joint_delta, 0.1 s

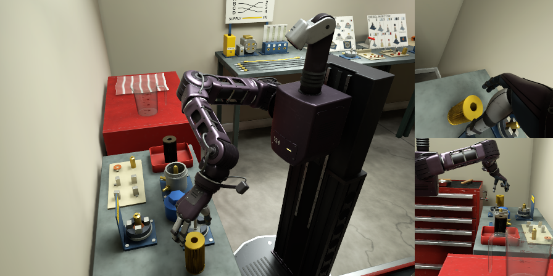R joints 108 1 -107 92 69 -66 85, 503 147 138, 0 0 -100, 97 26 0, 74, tips 12 -5 105, 20 82 105, 5 82 105, -8 34 55, -18 33 50. Torso joints 644. Base. Camera 689 590 703, -38 -76 -53, -89 45 0

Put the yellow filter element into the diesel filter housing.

R480501487505474507516501t500500500i500500500m500501500r500500500l500500500
